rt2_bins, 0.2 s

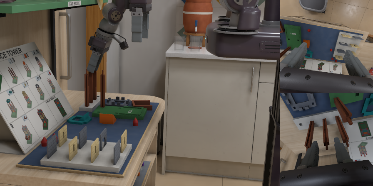R 575 -59 164, 34 0 -94, 0 100 0, 40. L 337 240 328, 0 0 -100, 0 100 0, 94. Base. Camera 112 1452 467, 18 -95 -25, -98 -19 2

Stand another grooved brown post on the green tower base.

0 132 128 117 128 128 128 146 128 128 128 128 128 128 0 128 128 128
